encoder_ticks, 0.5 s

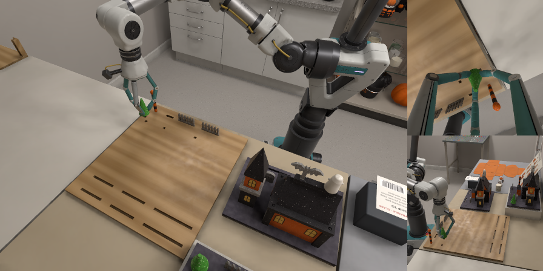R joints 38 126 -43 83 -56 81 -45, 362 -678 87, 1 0 -100, -97 -25 0, 22, tips 0 -17 198, 15 8 199, -16 9 199. Torso joints 169. Base. Camera 944 -338 651, -66 -14 -74, -22 98 1
2479,3483,1562,2988,1416,2974,1535,22,0,-17,198,15,8,199,-16,9,199,169,0,0,2048

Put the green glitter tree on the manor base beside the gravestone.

2254,3520,1819,2937,1494,3023,1625,7,0,-9,196,3,1,194,-4,2,194,169,0,0,2048
